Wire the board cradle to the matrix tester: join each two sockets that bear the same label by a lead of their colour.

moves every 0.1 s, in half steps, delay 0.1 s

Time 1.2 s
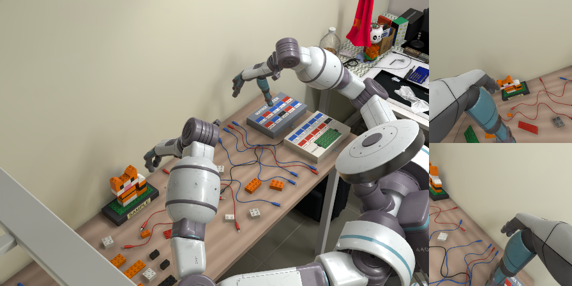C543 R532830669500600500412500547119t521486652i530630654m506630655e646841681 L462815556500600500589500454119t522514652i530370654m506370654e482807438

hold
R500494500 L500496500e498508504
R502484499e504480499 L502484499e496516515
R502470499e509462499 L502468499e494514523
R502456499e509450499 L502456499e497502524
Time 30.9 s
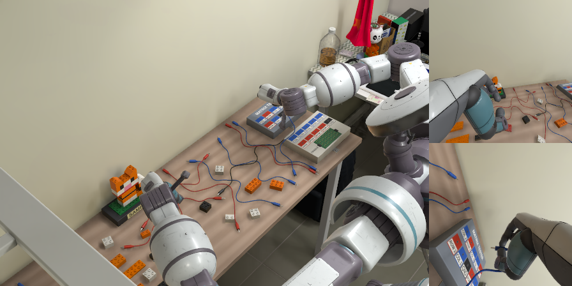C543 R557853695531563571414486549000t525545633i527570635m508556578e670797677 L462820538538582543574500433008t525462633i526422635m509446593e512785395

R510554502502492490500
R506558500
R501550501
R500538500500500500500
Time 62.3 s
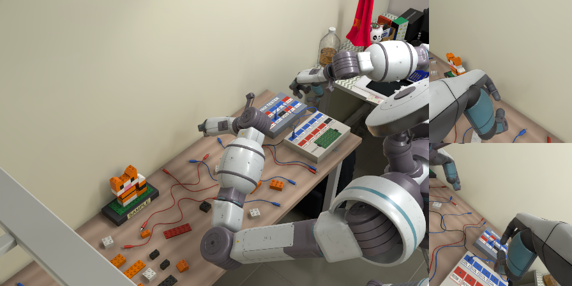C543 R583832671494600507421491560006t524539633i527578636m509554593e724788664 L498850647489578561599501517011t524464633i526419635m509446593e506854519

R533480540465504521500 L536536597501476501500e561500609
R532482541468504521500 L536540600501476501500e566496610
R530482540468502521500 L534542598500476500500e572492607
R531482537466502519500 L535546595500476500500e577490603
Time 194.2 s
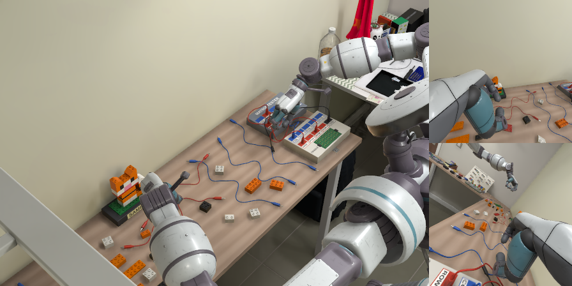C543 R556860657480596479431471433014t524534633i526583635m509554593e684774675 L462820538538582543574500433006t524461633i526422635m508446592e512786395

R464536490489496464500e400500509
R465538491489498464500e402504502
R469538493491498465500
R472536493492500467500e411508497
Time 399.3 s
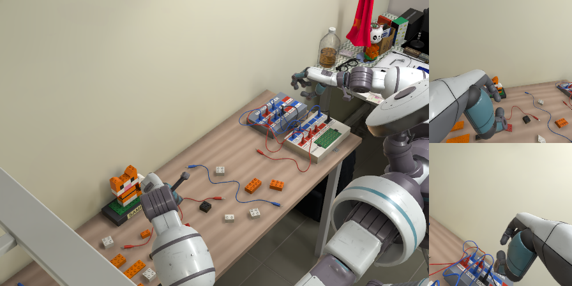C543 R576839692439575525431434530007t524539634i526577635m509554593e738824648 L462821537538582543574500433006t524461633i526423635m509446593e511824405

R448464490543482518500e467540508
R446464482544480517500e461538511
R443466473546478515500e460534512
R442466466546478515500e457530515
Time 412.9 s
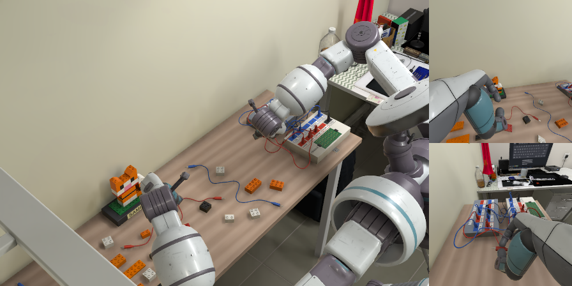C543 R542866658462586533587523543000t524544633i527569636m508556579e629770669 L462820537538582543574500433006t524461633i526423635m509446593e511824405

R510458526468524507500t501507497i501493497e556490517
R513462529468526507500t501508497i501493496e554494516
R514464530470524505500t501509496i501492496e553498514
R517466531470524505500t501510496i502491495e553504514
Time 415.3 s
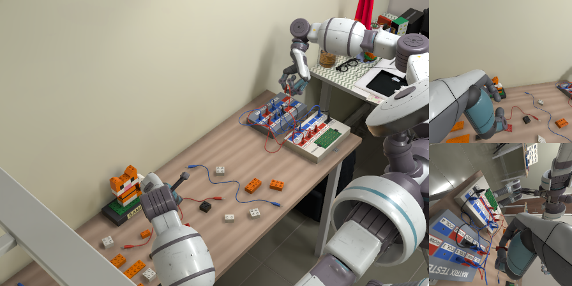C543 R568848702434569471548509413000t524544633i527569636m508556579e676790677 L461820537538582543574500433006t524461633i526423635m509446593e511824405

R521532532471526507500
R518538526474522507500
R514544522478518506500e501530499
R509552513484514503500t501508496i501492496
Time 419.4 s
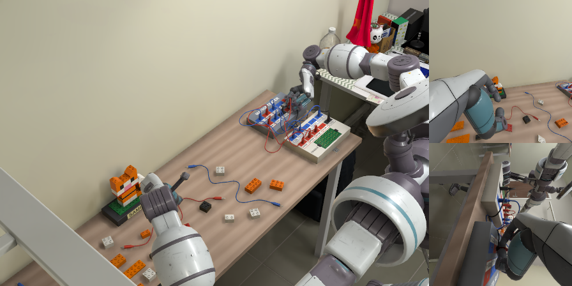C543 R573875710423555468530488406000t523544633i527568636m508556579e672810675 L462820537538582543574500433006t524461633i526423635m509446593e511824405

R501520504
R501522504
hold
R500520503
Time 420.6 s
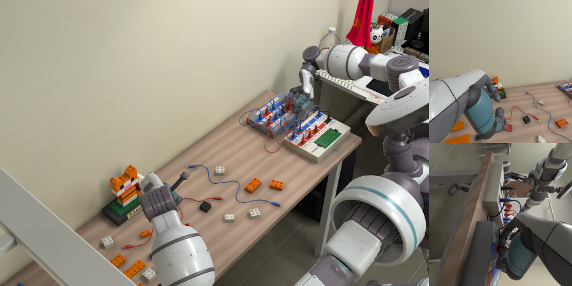C543 R573876710423555468530487405000t523545633i530569636m508555582e672810675 L462820538538582543574500433006t524461633i526423635m509446593e510824405

Rt501494501i497509499m500499510
Rt500494501i497509501m500500506
Rt500497500i498503501
hold
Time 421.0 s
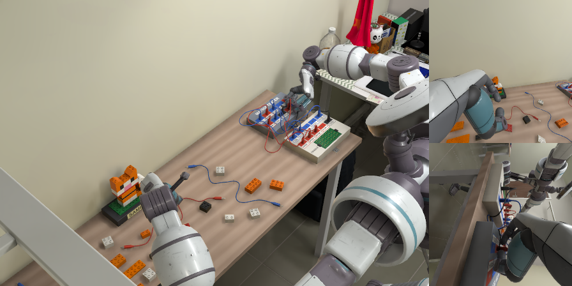C543 R573876711423555468530487405007t524539633i526578636m508554592e672810675 L461820538538582543574500433006t524461633i526423635m509446593e511824405

Ri500499500
Rt500501500
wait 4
R501496501
R503490500e503488503
R505482503
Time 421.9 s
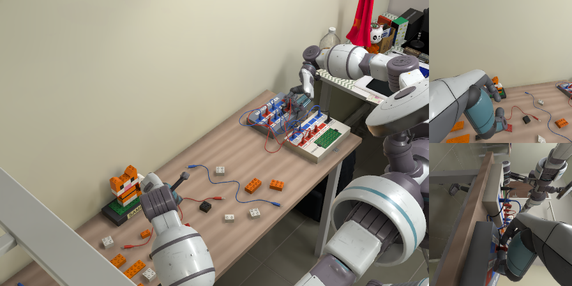C543 R573875711423555468530487406006t524539633i526578636m508554592e672809675 L461820538538582543574500433006t524461633i526423635m509446593e511824405

R510474505
R518470508
R525466510t500499500
R529460511
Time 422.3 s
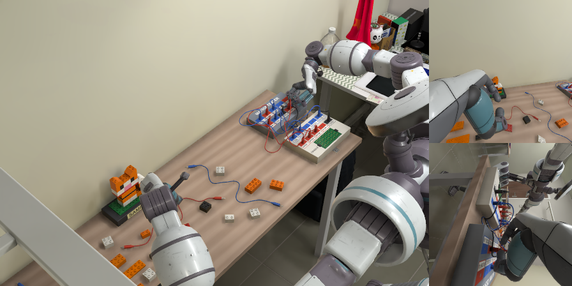C543 R576869712423555468530488405007t524539633i526578636m508554592e676806676 L461820537538582543574500433006t524461633i526423635m509446593e511824405

R529454511500502500500
R520442504497506500500
R509430495494514500500
R491422484492522500500
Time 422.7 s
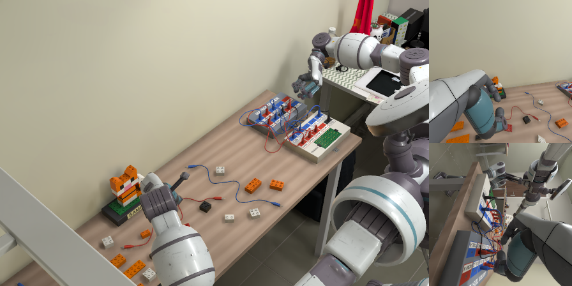C543 R580857713421554471525486404007t524539633i526578636m508554592e685801676 L461821538538582543574500433006t524461633i526423635m509446593e511824405

R476422473489528499500e569468490
R462424464486532499500e563470489
R455430459483534499500e559478488
R451440458480534499500e549486488
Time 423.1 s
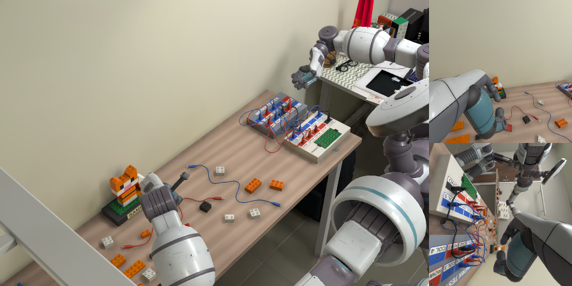C543 R573841707417554485503477403007t524539633i526578636m508554592e698795673 L462820537538582543574500433006t524461633i526423635m509446593e511824405

R450450456476532497500e537490491
R448456458476530497500
R448462458476528497500
R447468456475528496500
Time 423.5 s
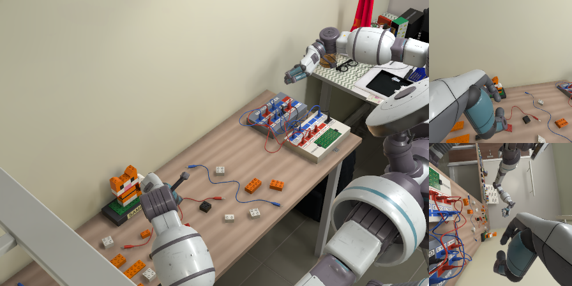C543 R562831698417555494481462410007t524539633i526578636m508554592e704793672 L462820538538582543574500433006t524461633i526423635m509446593e510824405

R446472455473528497500
R443476454472526496500
R443480454472526496500
R441482456472526496500
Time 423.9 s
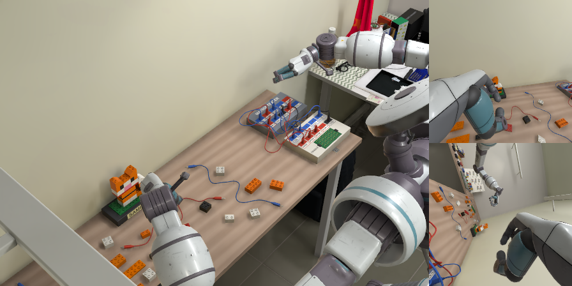C543 R551826689418558499463446424007t524539633i526578636m508554592e705793672 L462820537538582543574500433006t524461633i526423635m509446593e511824405

R443486454471524494500e486496505
R443490454469524496500e481494506
R441492456469524496500e478500506
R443498457469524496500
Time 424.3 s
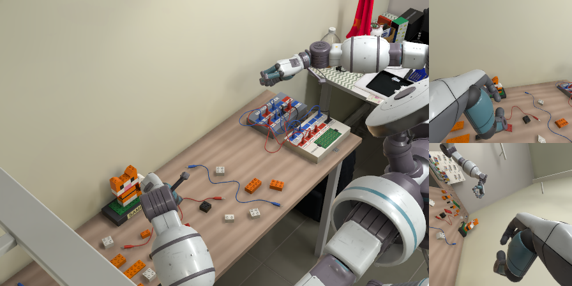C543 R539823680421561500448434445007t524539633i526578636m508554592e702792673 L462820537538582543574500433006t524461633i526423635m509446593e510824405

R443500457469524496500
R444504456468524494500
R444504456468522494500
R446508457471520494500
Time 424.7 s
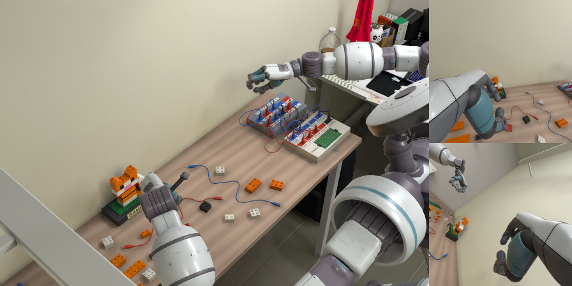C543 R527823671424565499438427471007t524539633i526578636m508554592e695794674 L462820538538582543574500433006t524461633i526423635m509446593e511824405

R447510462471520494500
R447512462471522494500
R447514462469522496500
R447518459469522496500
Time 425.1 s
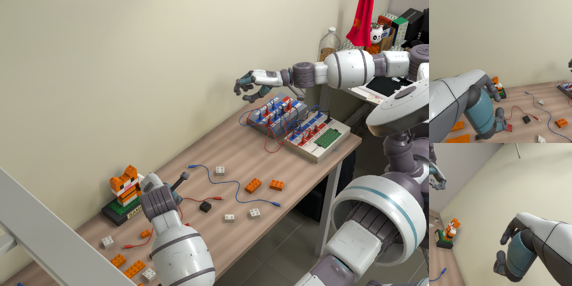C543 R516826663426567495433426497007t524539633i526578636m508554592e686801675 L462820537538582543574500433006t524461633i526423635m509446593e511824405

R445520460468522494500
R447522462469522493500
R448524460471522494500
R450528462471522494500e440564490
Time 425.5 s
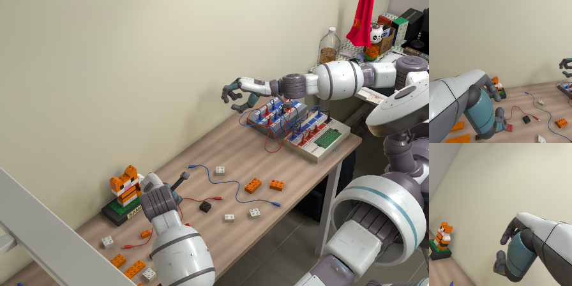C543 R506830655429569490431432524007t524539633i526578636m508554592e675813674 L461820538538582543574500433006t524461633i526423635m509446593e511824405

R451532463471522494500e438560488
R454532466471522494500e438556485
R455534468472522493500e440554481
R456536469472524493500e437554478
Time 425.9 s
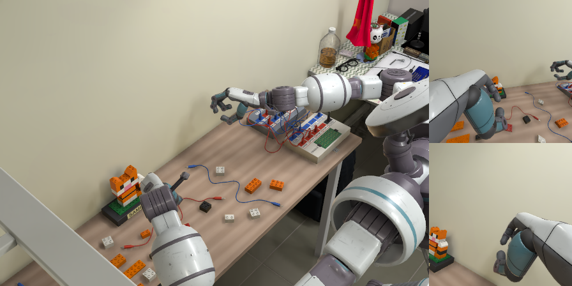C543 R496837647430570486433444548007t524539633i526578636m508554592e662824672 L461820538538582543574500433006t524461633i526423635m509446593e510824405

R458540468472524493500e438554475
R459548467472524493500e435554472
R459544469474526491500
R462550470475526490500
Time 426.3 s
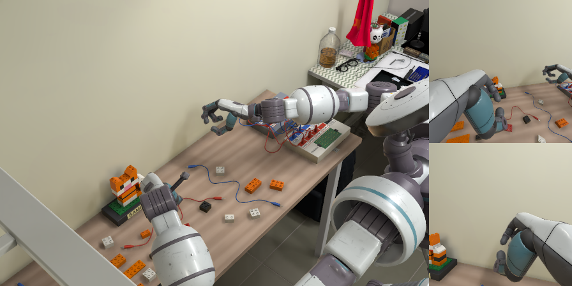C543 R487846641432571483441460570007t524539633i526578636m508554592e649835666 L462821538538582543574500433006t524461633i526423635m509446593e510824405

R465552473475528490500
R467554476475528490500e440544463
R469556477477528489500e441538461
R473556479478530490500e441536459
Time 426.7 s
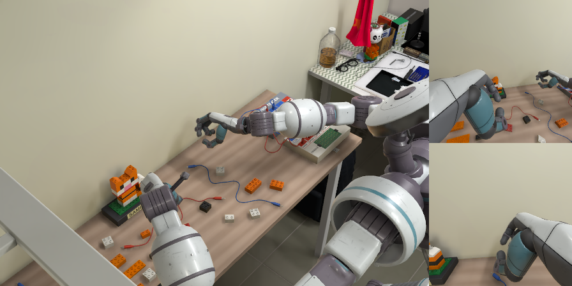C543 R480857636433572483454478586007t524539633i526578636m508554592e637844658 L462820538538582543574500433006t524461633i526423635m509446593e510824405

R477560480479530489500e443536457
R478560482481530488500e447534459
R480556486482528489500e450530459
R485556489486520491500e464526465
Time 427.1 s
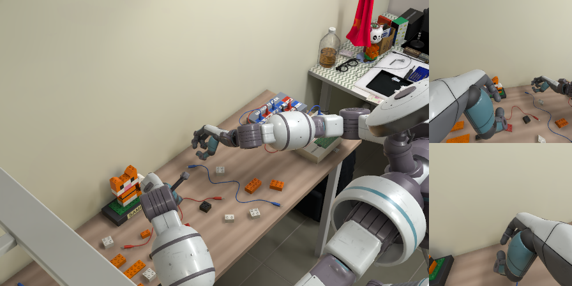C543 R476869632436575485473495596007t524539633i526578636m508554592e626852650 L461821537538582543574500433006t524461633i526423635m509446593e510824405

R492552494492514494500e479522473
R497548497496508496500e491520481
R499544499e499516487
R499532499e502512493
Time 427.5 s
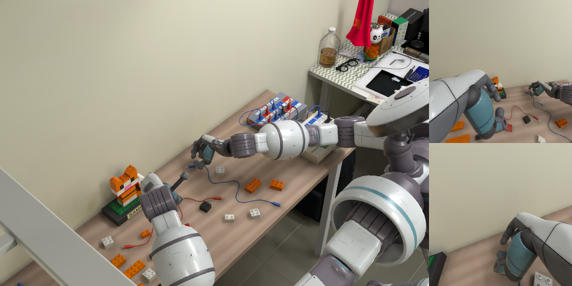C543 R475880631437577486479500598007t524539633i526578636m508554592e624856645 L462820538538582543574500433006t524461633i526423635m509446593e511824405

R500518500e502506496
R500510500
hold
hold
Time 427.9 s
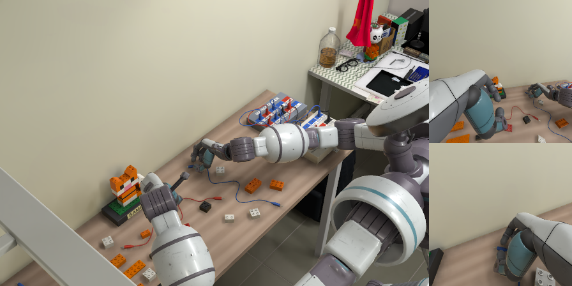C543 R475883631437577487479500598007t524539633i526578636m508554592e624857645 L461820537538582543574500433006t524461633i526423635m509446593e511824405

hold
R497502503500502500500
R495506507
R491514511500504500500
R488520516500504500500
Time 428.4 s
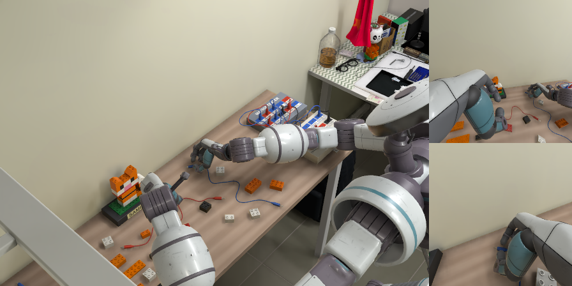C543 R474883632437577487480500598007t524539633i526578636m508554592e623857644 L461820537538582543574500433006t524461633i526423635m509446593e511824405

R489520512500504500500
R494518508
R497516503
R500516500
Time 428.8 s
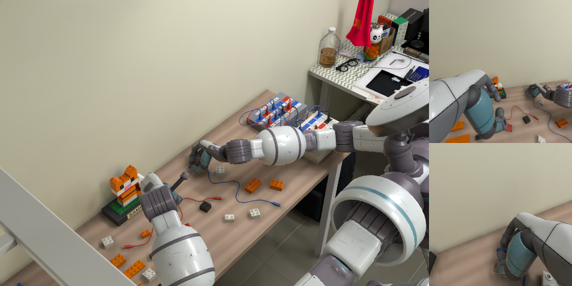C543 R472888634437577489482500598007t524539633i526578636m508554592e622859642 L461821538538582543574500433006t524461633i526423635m509446593e511824405

R499510499
R500508500e500498503
hold
hold
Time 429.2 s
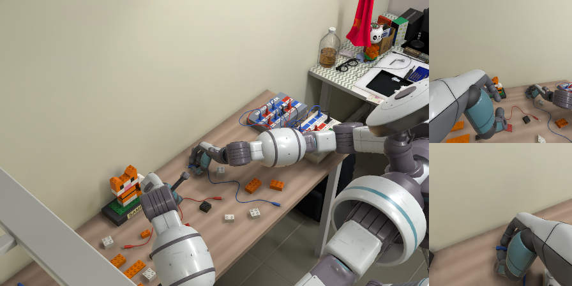C543 R472889634437577489482500598007t525539633i526578636m508554592e622859643 L462820537538582543574500433006t524461633i526423635m509446593e511824405

Rt499499500
hold
Ri500501500
Rt499499501
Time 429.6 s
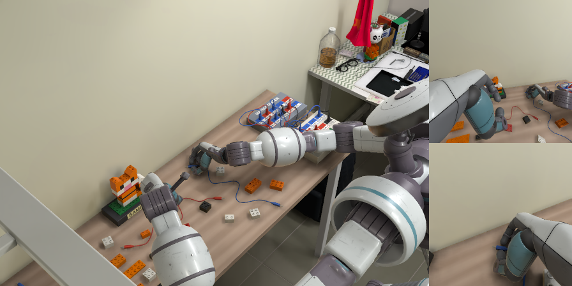C543 R472889634437577489482500598007t525538633i526578636m508554592e622859643 L462820537538582543574500433006t524461633i526423635m509446593e511824405

hold
R500504500500502500500t499502501i500496500
R500506500500504500500t499505501i500495500
R499506499500504500500i501495500
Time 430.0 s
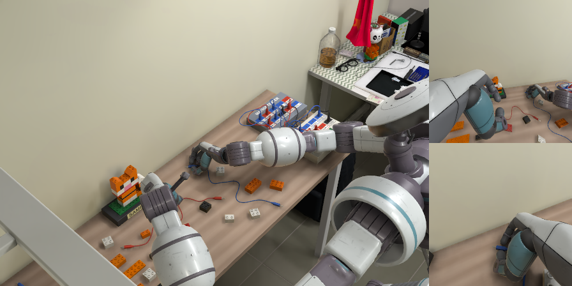C543 R472889634437577489483500599006t525539633i526576636m508555593e622859642 L462820537538582543574500433006t524461633i526423635m509446593e511824405

R500506500t499504500i501494500
Rt499503500i501495500
Rt499503500i500494500
Rt499500499i500498499
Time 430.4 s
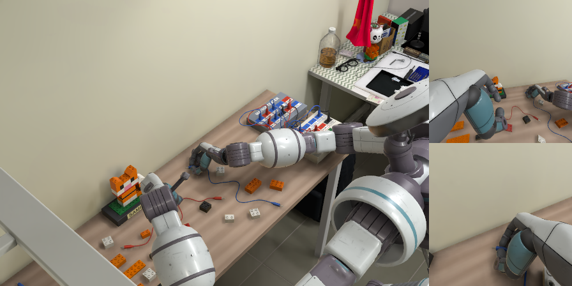C543 R472889634436576490484500599000t525543634i527570636m508555593e622859642 L462820537538582543574500433006t524461633i526423635m509446593e511824405

Rt499503498i501496497m500500499
Rt499506497i501494496m500499496
Ri501494497
Rm500500496
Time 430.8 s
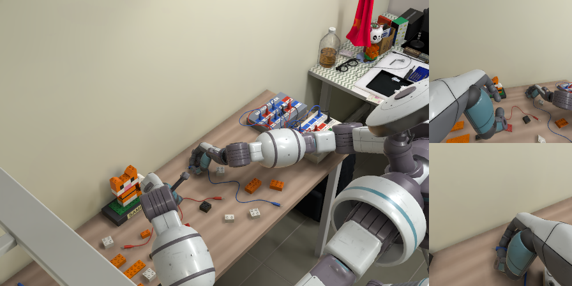C543 R472889634436577490484500599000t525543633i527569635m509554590e622859642 L462820537538582543574500433006t524461633i526423635m509446593e511824405

Rm500500496
Rm500500496
Rm500500496
hold
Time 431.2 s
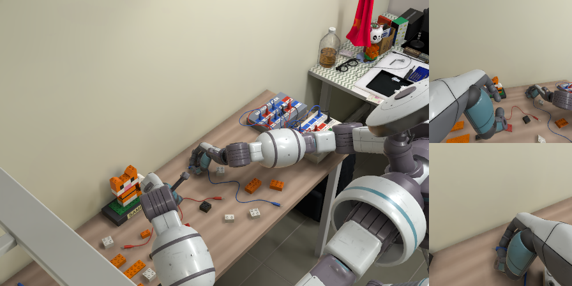C543 R472889634436577490484500599000t525543633i527569635m509554585e622859642 L462820537538582543574500433006t524461633i526423635m509446593e511824405

Rm500500496
hold
Rm500501497
hold
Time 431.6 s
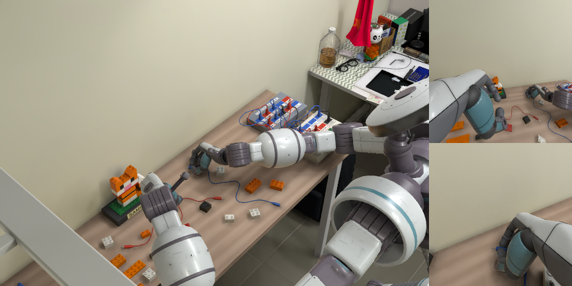C543 R472889634436577490484500599000t525543633i527569635m509554580e622859642 L462820537538582543574500433006t524461633i526423635m509446593e511824405

R500502503t500508497i502492496m500501499
R500498503t500509497i502491496m500501499
R500492503t500509496
R500484500t500508497i501492496
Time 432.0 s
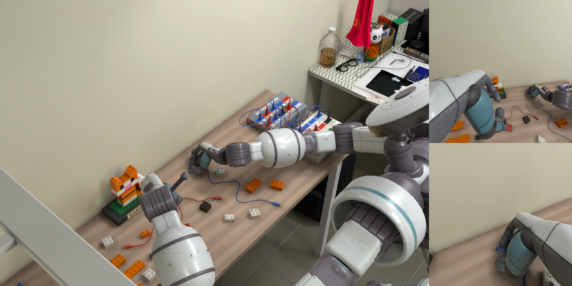C543 R472889634437577490484500599000t525544633i528568636m509556579e622859642 L461821538538582543574500433006t524461633i526423635m509446593e510824405

R500474500t500505498i500495497
R500468500t500504498
R500468500i501496498e495484510
R500472500e495484510
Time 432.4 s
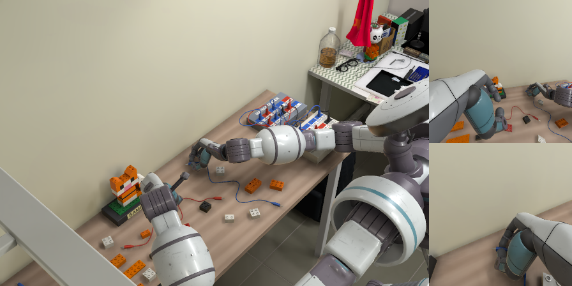C543 R472883634436577490484500599000t524543633i527568636m509556579e621857643 L462820537538582543574500433006t524461633i526423635m509446593e511824405

R500478500
hold
hold
hold
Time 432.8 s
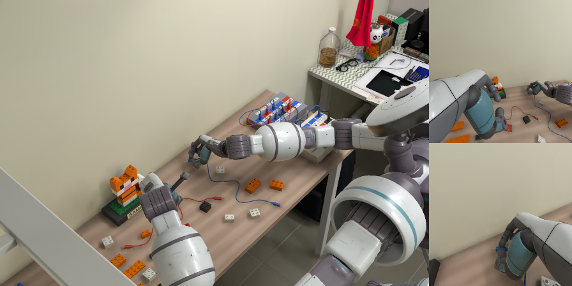C543 R472880634436577490484500599000t524543633i528568636m509556579e621856644 L461820537538582543574500433006t524461633i526423635m509446593e511824405

R506490495503498500500
R512476489506494500500
R522456480510490502500
R533440471514486504500e521478527
R543424464518484502500e526470535
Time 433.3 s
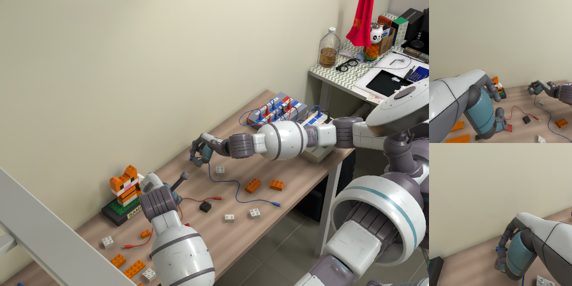C543 R475873631436576491479495598000t524543633i528568636m509556579e624854647 L461821538538582543574500433006t524461633i526423635m509446593e511824405

R546414461518480502500t501506498i500495497e525466537
R548410457518480502500t502506497i501494497e525464534
R548410457521480503500t502507497i501493496e522460534
R549408459521478503500t502508496e522458534
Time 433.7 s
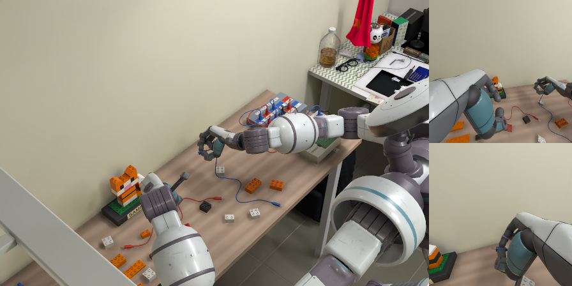C543 R485855623436576493467480592000t525543633i528568636m509556579e629846654 L461820538538582543574500433006t524461633i526423635m509446593e511824405

R549412459521478503500t501509496i501492495e522458534
R549410459520480504500e520454531
R549410459520480504500i502491495e515452529
R549410459520478501500e515450529
